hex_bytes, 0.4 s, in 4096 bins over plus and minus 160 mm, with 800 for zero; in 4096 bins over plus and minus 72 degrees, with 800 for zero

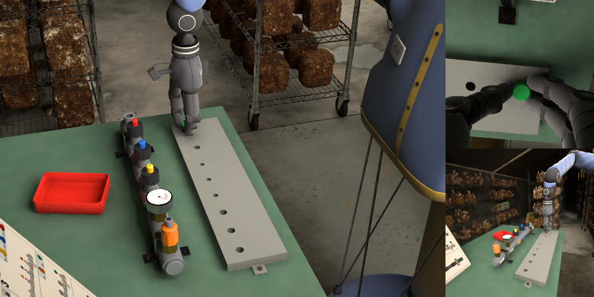R -77 838 1289, -1 100 -1, -31 0 95, 16, tips 0 -20 177, 15 18 178, -15 18 178. Camera 862, 0 58 82, 100 -1 0

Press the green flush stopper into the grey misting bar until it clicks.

8017F67B7800800800FFF80099670F8006A17548006B575A
